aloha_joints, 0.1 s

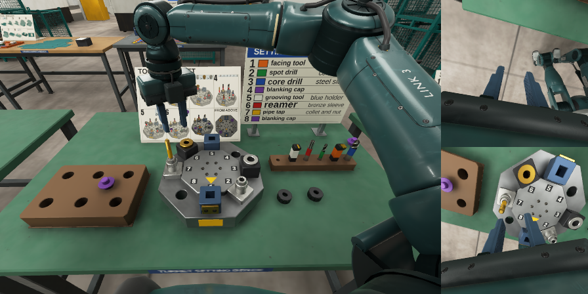R joints 112 20 -102 79 110 -89 47, 512 -72 250, 2 1 -100, 17 -99 0, 34. L joints 116 82 -102 119 -80 100 18, 353 368 215, 0 0 -100, -35 -94 0, 36. Torso joints 388. Base. Head -22 40. Camera 108 -31 505, 71 -29 -64, -37 -93 0
[2.030, 1.425, -1.789, 2.082, -1.398, 1.750, 0.309, 0.33, 1.948, 0.346, -1.772, 1.373, 1.920, -1.561, 0.820, 0.31, 0.388, 0.000, 0.000, 0.000, -0.382, 0.701]

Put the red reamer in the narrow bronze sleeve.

[2.030, 1.426, -1.789, 2.082, -1.399, 1.750, 0.308, 0.33, 1.954, 0.533, -1.804, 1.519, 1.898, -1.545, 0.737, 0.31, 0.388, 0.000, 0.000, 0.000, -0.381, 0.700]
